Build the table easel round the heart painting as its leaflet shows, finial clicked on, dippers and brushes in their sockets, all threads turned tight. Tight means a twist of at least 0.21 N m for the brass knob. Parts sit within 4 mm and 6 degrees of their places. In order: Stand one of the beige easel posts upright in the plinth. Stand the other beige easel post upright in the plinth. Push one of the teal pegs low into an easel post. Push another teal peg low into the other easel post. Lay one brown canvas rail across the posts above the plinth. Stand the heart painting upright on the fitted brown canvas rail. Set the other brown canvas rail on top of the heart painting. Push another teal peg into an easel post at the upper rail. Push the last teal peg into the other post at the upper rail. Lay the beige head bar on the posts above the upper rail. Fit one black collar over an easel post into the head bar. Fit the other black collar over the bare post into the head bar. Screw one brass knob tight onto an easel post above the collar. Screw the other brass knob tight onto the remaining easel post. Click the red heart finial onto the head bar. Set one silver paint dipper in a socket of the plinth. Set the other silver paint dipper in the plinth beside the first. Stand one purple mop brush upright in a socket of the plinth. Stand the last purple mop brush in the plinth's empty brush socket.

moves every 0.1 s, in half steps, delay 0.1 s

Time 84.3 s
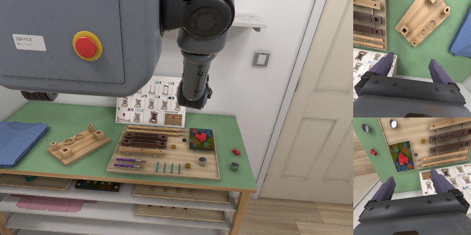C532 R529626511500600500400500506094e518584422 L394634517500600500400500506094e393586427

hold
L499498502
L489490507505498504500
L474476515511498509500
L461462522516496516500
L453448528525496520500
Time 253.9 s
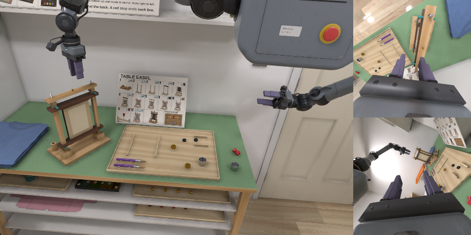C532 R609624503401490497490586550056e708566457 L404600483500600500425500566036e445488435

L601536522500508500500
L599540522501508498500
L599544522500508497500
L596546522500508500500
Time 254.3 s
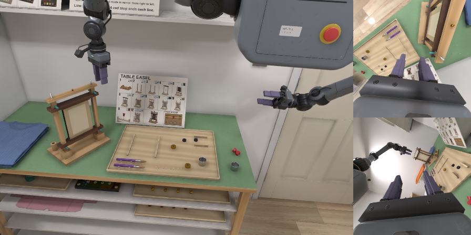C532 R609624503401490497490586550056e708566457 L427608488500600500429500571036e444489434

L596550522500508500500
L596552522500508500500
L593552523500508500500
L591554521500506500500
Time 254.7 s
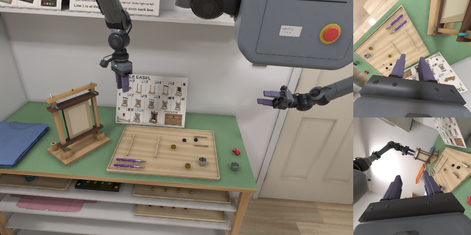C532 R609624503401490497490586550056e708566457 L449619493500600500434500575036e442497440

L591558519500506500500
L591558519501508498500
L590558520501508498500
L587560520500508500500
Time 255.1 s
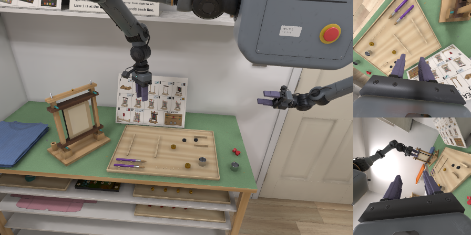C532 R609624503401490497490586550056e708566457 L469632497500600500438500578036e441512450

L587564520500508500500
L586566519500508500500
L584568518500506500500
L581568518500506500500e540582552
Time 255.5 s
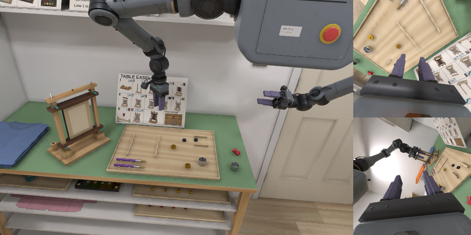C532 R609624503401490497490586550056e708566457 L489646502500600500443500582036e445531462

L578570518500508500500
L577574520500508500500
L574580515500508500500
L568582515502508501500
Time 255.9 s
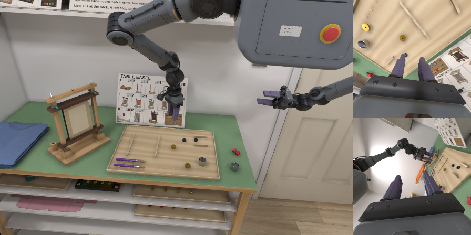C532 R609624503401490497490586550056e708566457 L506662506501600499448501585036e455550472

L555582512502510501500
L545580509500508500500
L529564506500506500500
L516542503
